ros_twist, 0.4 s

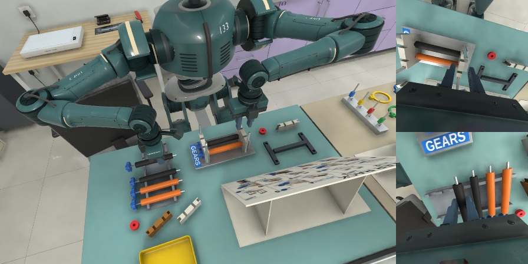R 313 -249 70, 0 0 -100, 100 -7 0, 19. L 321 60 121, 0 0 -100, 6 100 0, 30. Base. Camera 690 -193 661, -59 14 -80, 32 95 -7

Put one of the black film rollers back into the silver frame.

right_twist: {linear: {x: 0.017, y: 0.161, z: 0.189}, angular: {x: 0.00, y: 0.00, z: 0.00}}
right_gripper: {position: 0.015}
left_twist: {linear: {x: -0.001, y: 0.176, z: 0.008}, angular: {x: 0.01, y: -0.01, z: 1.33}}
left_gripper: {position: 0.030}
cmd_vel: {linear: {x: 0.000, y: 0.000}, angular: {z: 0.000}}
